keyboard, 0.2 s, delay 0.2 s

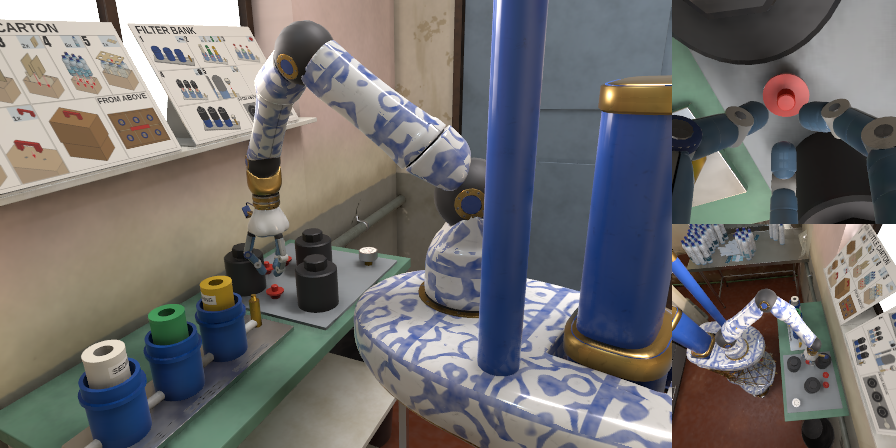R -172 456 1043, -2 100 3, 98 2 18, 24, tips 0 -20 147, 17 10 147, -17 10 147. Base. Camera 541, -2 32 95, 100 5 0

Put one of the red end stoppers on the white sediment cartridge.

> f1
